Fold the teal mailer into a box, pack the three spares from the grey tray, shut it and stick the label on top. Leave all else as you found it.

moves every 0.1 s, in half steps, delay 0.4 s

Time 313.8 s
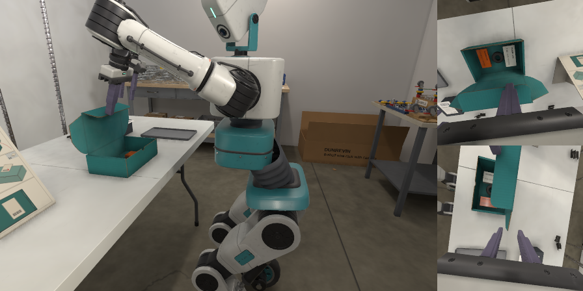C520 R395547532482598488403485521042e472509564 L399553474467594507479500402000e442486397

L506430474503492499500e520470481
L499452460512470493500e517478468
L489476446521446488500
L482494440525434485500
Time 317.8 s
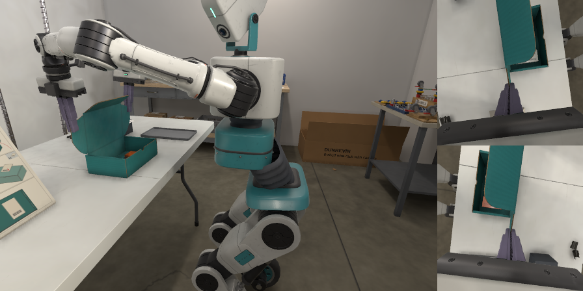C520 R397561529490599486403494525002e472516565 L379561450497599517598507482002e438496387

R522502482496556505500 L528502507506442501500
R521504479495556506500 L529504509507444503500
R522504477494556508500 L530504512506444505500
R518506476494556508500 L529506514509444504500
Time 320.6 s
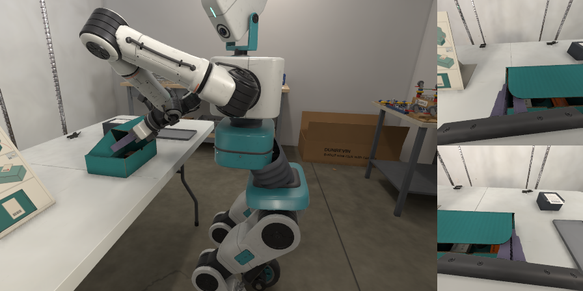C520 R419579510419556519528508596002e477532571 L408579458419556516515492599012e439491396

L497472438495504451495e567466343
L468464460506510445500e564510344
L448454497521516448500e545532388
L439452526526520450497e515532447
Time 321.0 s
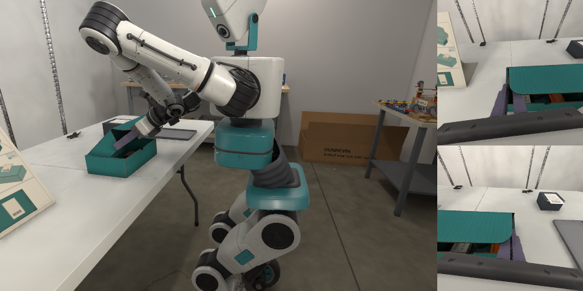C520 R419579510419556519528508596002e477532571 L413575455424563516515493599012e444484385

L442456545528520456497
L466474570526518459500
L491494591520518463500
L505504600516516468500
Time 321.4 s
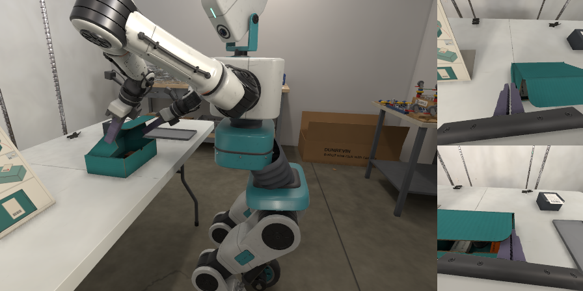C520 R419579510419556520528508596002e477532571 L404566449455585527518478596002e453488361

L510508598514514471500
L510508598514514471500
L511510592516512472500
L516516559511508481500
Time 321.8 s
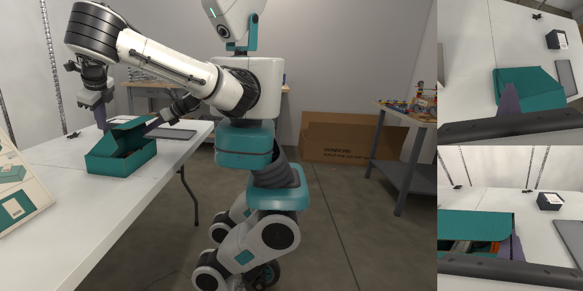C520 R419579510419556520528507596002e477532571 L399561466487588546521457588000e443496372

R500500500500500500510 L518522522
L511514505501500498500
L504506500500500500500
hold
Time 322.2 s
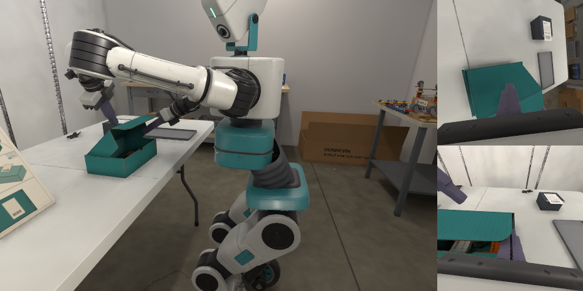C520 R419579510419556519528507596002e477532571 L401564486511583555518444581000e436505387

R503498499498500499500
R522484495498500495500e494466499
R542468496495500487500e496438500
R544468524491498469500e539434543 Le499498502
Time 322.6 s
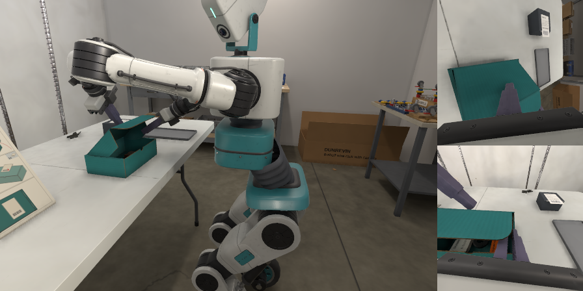C520 R419579510419556520528507596013e477532571 L403566487512582556518443580000e436506386

R544478552484494450496e585446581 Le500500500
R559488535475488446500e596466577
R575496496467484449496e581486557 L500504500
R578502462464482449497e552494534 L507512499
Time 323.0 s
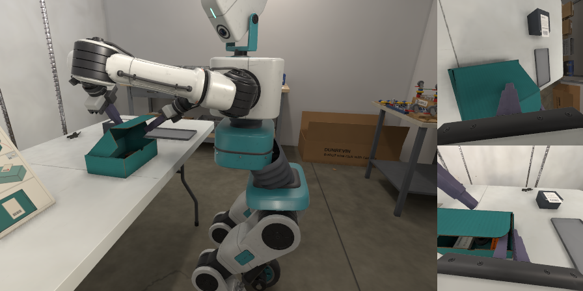C520 R425575510424563518528507596012e480522575 L404566487512582556518443580000e436505386

R568502442465482452500 L515520496e503500490
R538504421472486462500 L518526495e503498490
R510508407481490471500 L517526497
R492510403486492478500 L510518498
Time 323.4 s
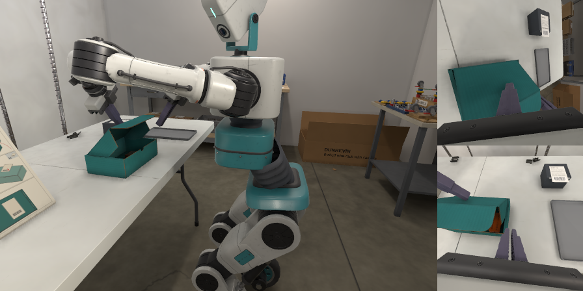C520 R439572514453588496524517596000e497517587 L404566487512582556518443580000e436506386

R484508404487494480500 L503508499
R483508403487494480500
R482508409490494484500
R489504444493496492500
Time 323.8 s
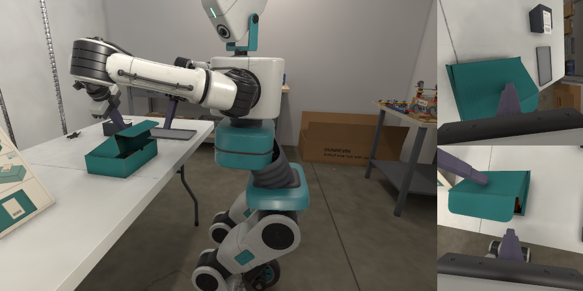C520 R445573496479595476520529594000e486518580 L407571486512582556518443580000e436506384

R497502483
hold
R499500502
hold
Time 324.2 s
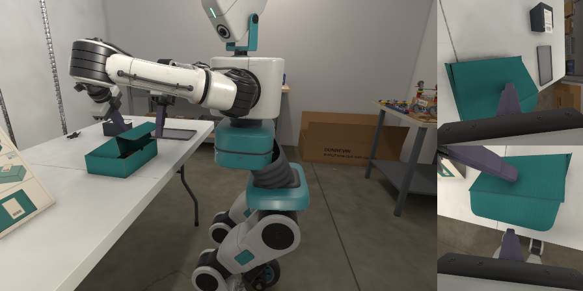C520 R441575476493594468520533592000e473521567 L407571486512582556518443580000e436506384

hold
R482504500500502500500
R467512500501504498500
R467524500501504498500
R474534503
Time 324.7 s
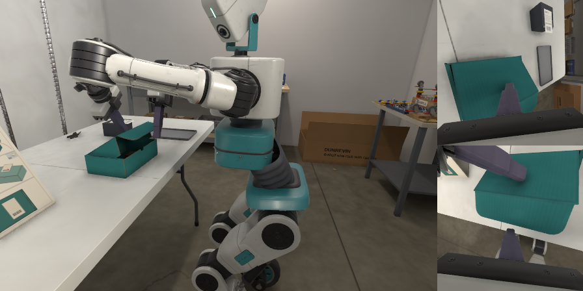C520 R441575475492594466520534592000e473521568 L407571486512582556518443580000e436506384

R472536507500502504500
R465530508
R460520509502504510500
R453510510502504514500
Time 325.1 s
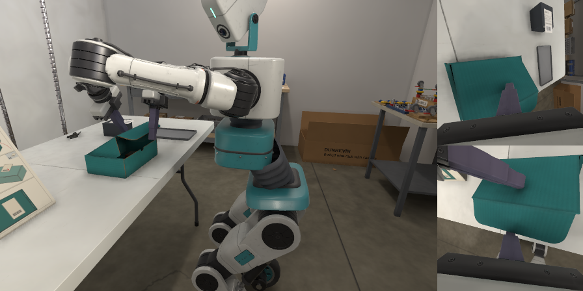C520 R436579475493594467522534591000e472523566 L407571486512582556518443580000e436506384

R448500511503506517500
R450496511505508518500 L510512498
R468492507503506517500 L516522494497504496500
R490490502500504513500 L521532493497506496500
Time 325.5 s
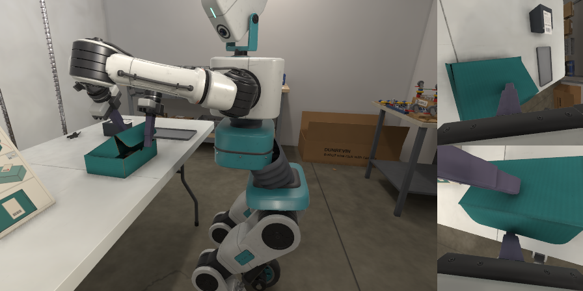C520 R430585477488594468522534591000e472526565 L406570487511582557518442580000e436506384

R500490500502504510500e504488506 L520538492
R503492499501504507500e504486506 L516534494
R503496499500502504500 L508520497
hold
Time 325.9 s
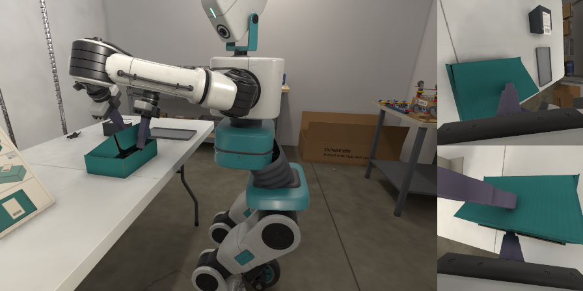C520 R423586478478593471522534591000e472526565 L407571486512582557519442579000e436507383

hold
hold
R522488509501502503500 L504514495500502500500
R548478521502504505500 L511528492500504500500
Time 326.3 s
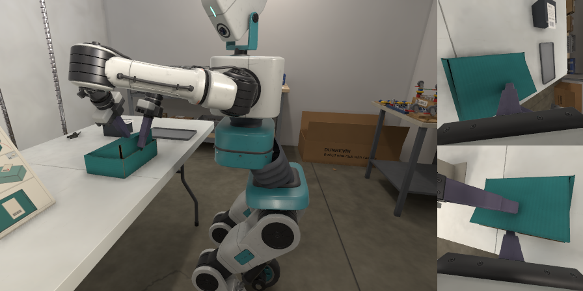C520 R424585478474592471522534591000e472524566 L410576485513582556519442579000e436508382

R551474547 L508536493
R539474576 L504536495
R527476595 L501532498
R520478601503498499540 L501526498
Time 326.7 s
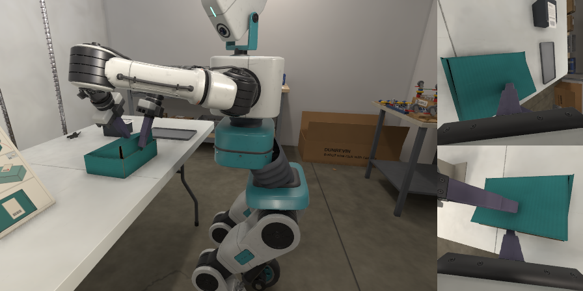C520 R428583479473592472523534591000e474523569 L410578485513582556520442579000e436509382

R508480604512490503500 L500516500
R494482604521482508500 L498504499498500499500
R478488600533472514500 L495480497
R463492595544464519500e520478510 L485460495495500502528
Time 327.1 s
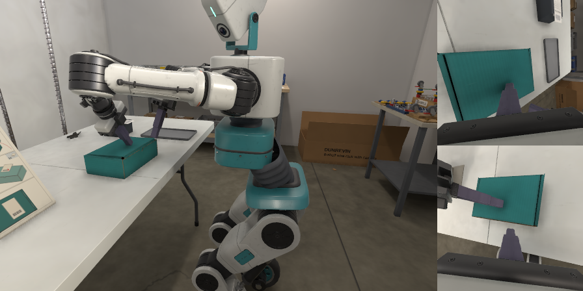C520 R436578496471592473523534591000e490521584 L412585484514582556521442579000e436513381

R456496590550458520500 L464460478482500505500
R453496588552456521500 L447474459470500508500
R453496588552456521500 L438484448462500510500
R454496586551456523500 L436490444460500509500
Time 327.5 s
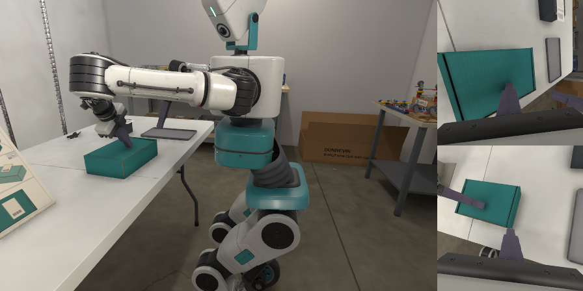C520 R433575518467593485505517598000e500518589 L411584484514582555520443580000e436511382

R454496586549456522500 L434490444460500509500
R453498584549456522500 L438492448462500510500
R452496586551456523500 L462494468476500508500
R454496586551456523500
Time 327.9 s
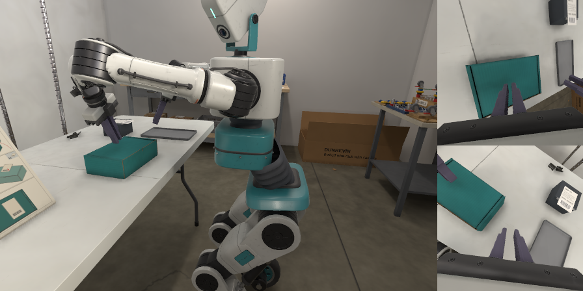C520 R423574538454588508473477593040e504517591 L399578475509593535523464590028e435503392

R455496585551456523500
R451498583549456522500e554510513 L500500500500500500500
R443506581546460520500e535508510
R433514574540464517500
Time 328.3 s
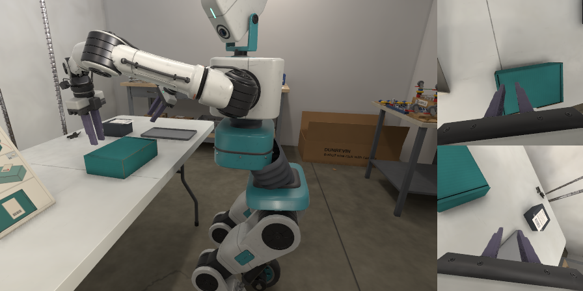C520 R413573557435573520452440564040e513520594 L389577466503599514525486596028e435501400

R422532556526478510500
R420542532511490505500
R447530512
R481510502
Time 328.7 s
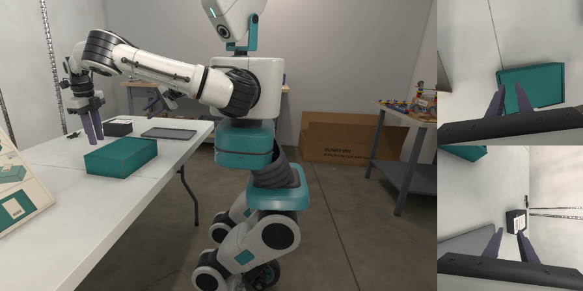C520 R401574575419555521449417522040e521523596 L389576466503599514525486596028e435500400

hold
hold
R476512504500500500494
R454524509500498500490
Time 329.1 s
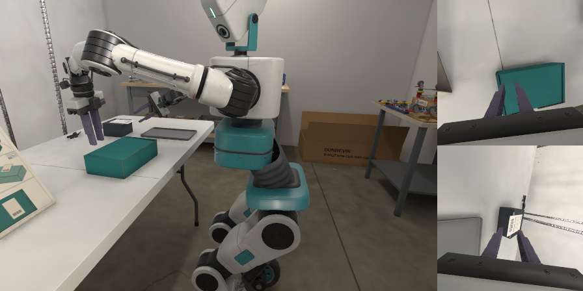C520 R388580582416550519451414510040e513525594 L389577466503599514525486596028e435500400

R449528509
R459524507e463506484
R468518507e467500486 L500500500
R473516505e475504488
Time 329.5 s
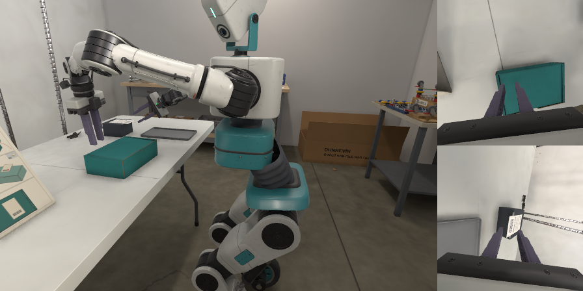C520 R385582582415550519451413510040e508526593 L389577466503599514525486596028e435500400

R485508504
hold
R500500500
R501502498500500500470
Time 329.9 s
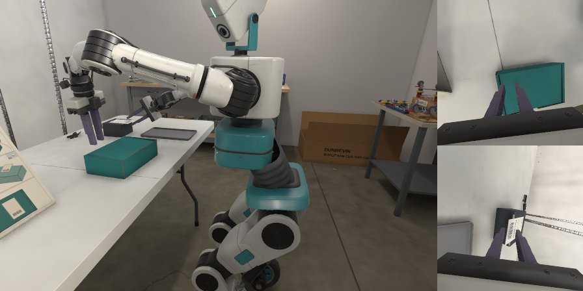C520 R376587584415550518451413510030e501528590 L389577466503599514525486596028e435501400

hold
R500500500
hold
hold
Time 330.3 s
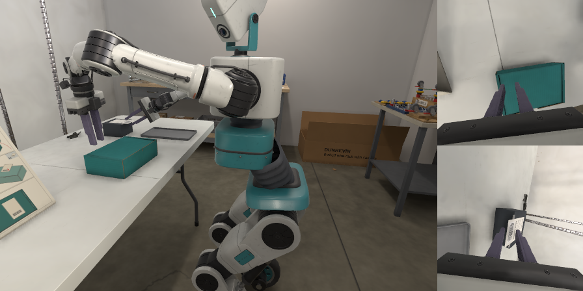C520 R375588585415550518451413510030e500528589 L389577466503599514525486596028e435501400

hold
R505518498
R505506498
R503490499
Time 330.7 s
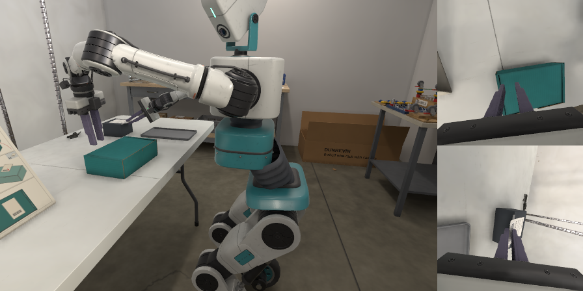C520 R374585585414548518453412510000e501528589 L389576466503599514525486596028e435500400

R498472499
R493454501
R486450502
R478448505
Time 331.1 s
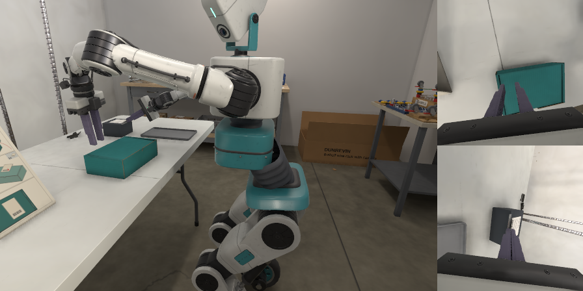C520 R374585585415549518452413510000e501527590 L389577466503599514525486596028e435501400

R478444505
R482440500e490466493
R506450474e504468500
R531466446
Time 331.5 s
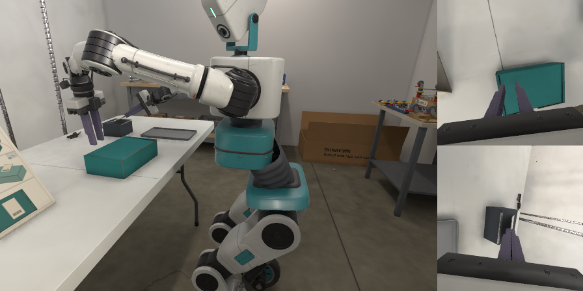C520 R372575585415550518451413510000e499521589 L389577466503599514525486596028e435501400

R548484428500502500500
R555496418
R556502412500502500500
R557504410500504500500
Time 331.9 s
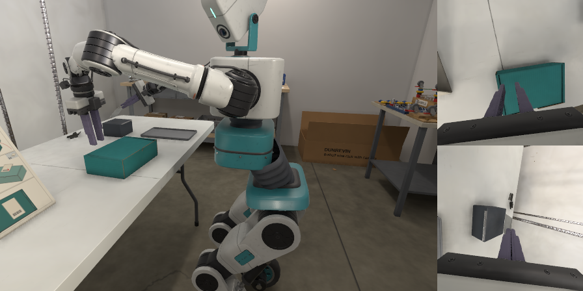C520 R371564581415550518451414510000e500516589 L389577466503599514525486596028e435501400

R557504410
R556504412e484496492
R556504412498502499500e472492484
R557504410
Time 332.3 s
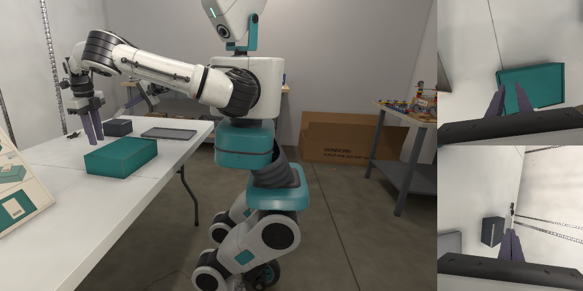C520 R383563563416550520451413511000e502517590 L389577466503599514525486596028e435501400

R555504409500502500500
R551504409500502500500
R543504406
R534508401501502498500
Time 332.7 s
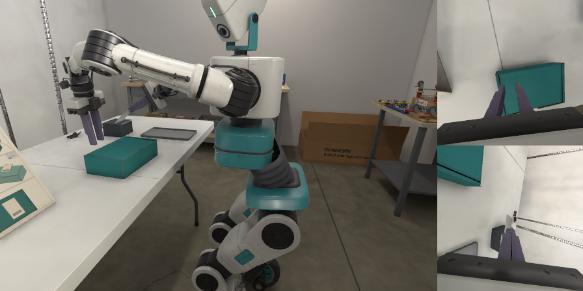C520 R396564543416550521451413512000e497516587 L389577466503599514525486596028e435501400

R525510399e415500419
R515508396e419496410
R507510394e426480395
R500512394e436460385
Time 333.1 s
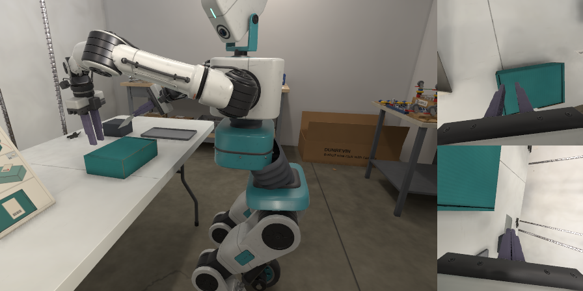C520 R406564523416550522452413513000e482517577 L389577466503599514525486596028e435501400

R498510394e450448378
R499510402e465448383
R500506440e485466426
R499502479
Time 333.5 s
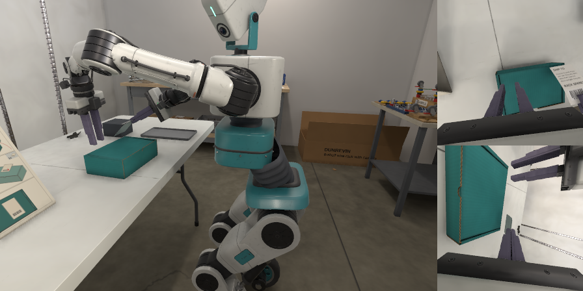C520 R409567500416550523451413513000e465513554 L389577466503599514525486596028e435501400

hold
R500500500
R501502498
R502514501
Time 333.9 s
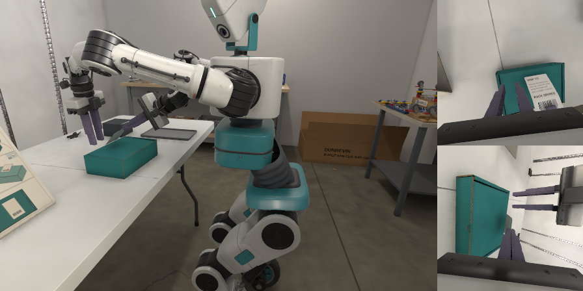C520 R409568483416550523452413513000e461506537 L389577466503599514525486596028e435501400

R503526499
R508532497
R512532497 L500500504
R515530496e495504482 L507504528495500502500
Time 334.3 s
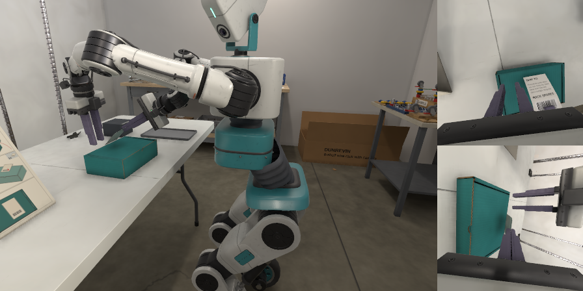C520 R409569483416550522451414513000e461506537 L389577466503599514525486596028e435501400

R518528495e497492474 L514510553488500503500
R517528497e497498474 L519512567486502502500
R514528498 L519512567488502503500
R508518497 L515516561489500504500
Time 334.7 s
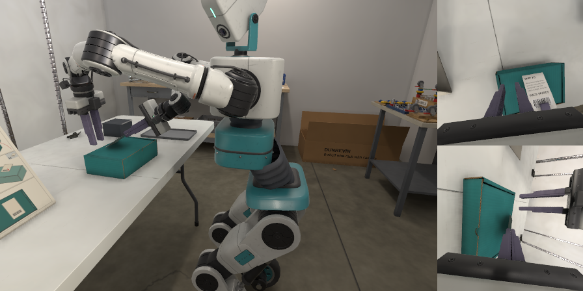C520 R410576483416550522451414513000e459509535 L389577467503599513525486596028e435501403

L514522553491500505500
R500500500 L509528536495500502500
L506534516
L501532503
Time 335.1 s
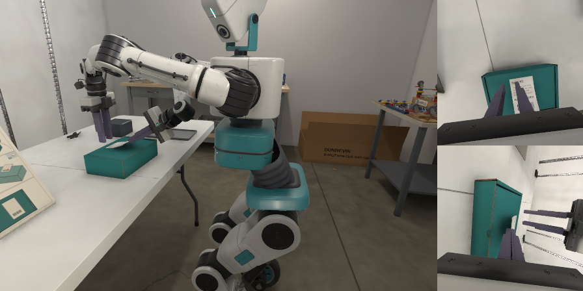C520 R414581482416550522451413513000e459510531 L393579481501600503526496597028e437503421

R500500500500500500512 L500524500
L500514500
hold
hold
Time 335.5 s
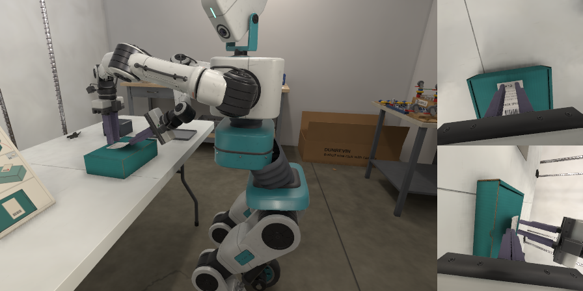C520 R414582482416550522451414513000e459510531 L395586487500600500526500597028e438507427

hold
hold
R503498499
R525488494e502474481
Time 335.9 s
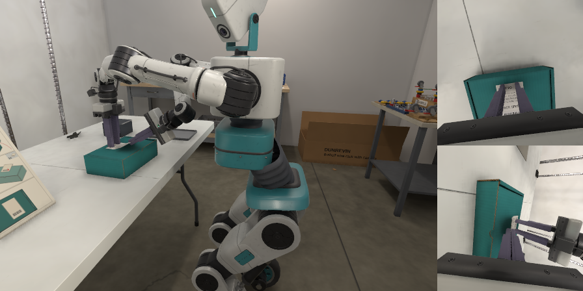C520 R414582482416550522452413513011e459510531 L395587487500600500526500597028e438508427

R549480490500500500488e505454462
R566494496e504466455
R570520507e500484458
R548552516499500497500e496512471
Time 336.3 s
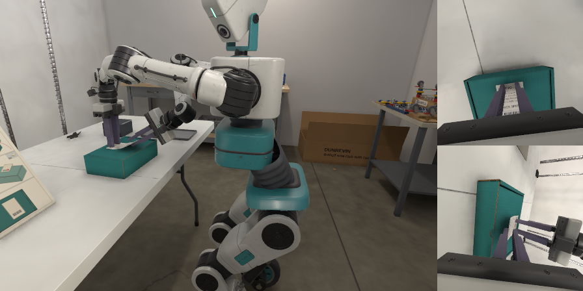C520 R415581482416550522451414513012e459508529 L395587487500600500526500597028e438508427

R518570518498502495500e492532485 L503510499
R493562514498502495500 L518512495
R481540511 L536512491
R486518506499500497500 L548512488
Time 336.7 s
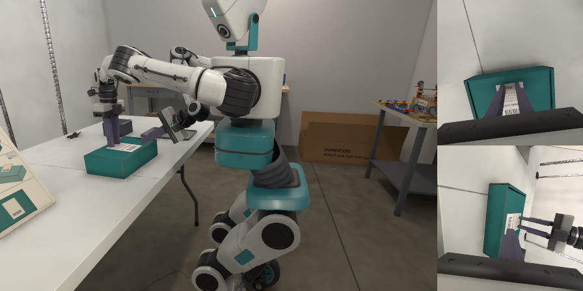C520 R429582482416550522452413512000e459505521 L395587487500600500526500597028e438508427

R491508505 L548514488e499480475
R494504504501500498500 L550514489e502478479
L553514488
L553514486
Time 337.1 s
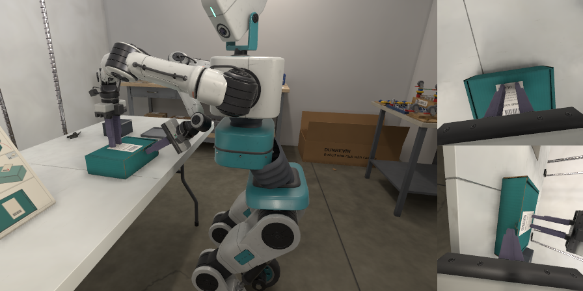C520 R429593484417552522450415514000e458509521 L399587486498600501526500597028e437504422

L553514486
R495500502 L553514486
L548514488
L533514492
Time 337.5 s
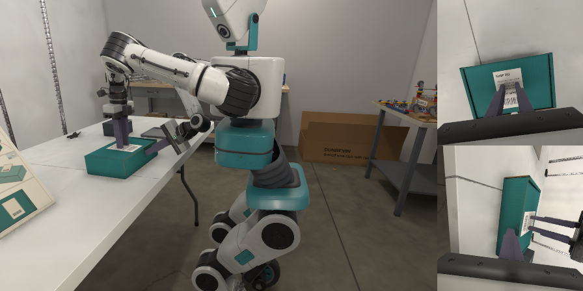C520 R428594485418553522449415514000e458509521 L407587484498600500526500597028e438498417

L522514495
hold
hold
R513486502 L511492496
